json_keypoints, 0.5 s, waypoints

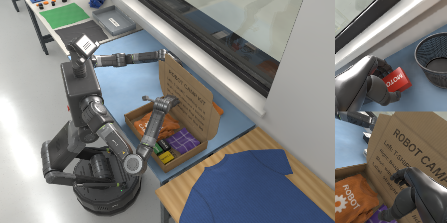R 418 -222 233, 7 21 -98, 71 67 20, 84, tips 15 -3 124, 21 97 126, 4 96 125, -13 97 122, -28 98 106. L 674 248 56, 8 -1 -100, -93 -37 -7, 45, tips 16 -16 125, 21 -77 125, 4 -76 125, -13 -76 122, -27 -74 109. Base. Camera 16 -1233 1385, 25 63 -74, 93 -36 1
{"right": {"points": [409.4, -247.3, 349.6, 381.0, -257.5, 222.3, 455.3, -187.1, 242.9], "thumb": [15.0, -2.9, 124.3], "index": [21.2, 96.6, 125.7], "middle": [4.1, 96.2, 125.2], "ring": [-12.6, 96.6, 122.0], "little": [-27.7, 97.6, 105.8]}, "left": {"points": [664.8, 250.0, 175.6, 643.9, 236.1, 53.8, 704.1, 260.4, 58.1], "thumb": [15.9, -16.5, 124.5], "index": [20.8, -76.7, 125.3], "middle": [3.7, -76.4, 124.9], "ring": [-12.9, -75.6, 121.8], "little": [-27.1, -73.5, 109.4]}, "base": [0.0, 0.0, 0.000]}

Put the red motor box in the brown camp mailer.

{"right": {"points": [409.2, -247.1, 349.5, 381.2, -257.3, 222.2, 455.3, -187.1, 242.8], "thumb": [15.2, -2.2, 124.3], "middle": [4.1, 95.9, 125.2], "ring": [-12.5, 96.3, 122.0], "little": [-27.7, 97.6, 105.7]}, "left": {"points": [493.2, 248.7, 280.7, 476.1, 242.4, 159.4, 526.3, 247.2, 162.6], "thumb": [13.9, -34.5, 120.5], "index": [20.7, -66.6, 123.3], "middle": [3.9, -71.3, 123.9], "ring": [-12.6, -71.5, 121.1], "little": [-27.2, -73.3, 109.4]}, "base": [-0.2, -0.2, 0.000]}
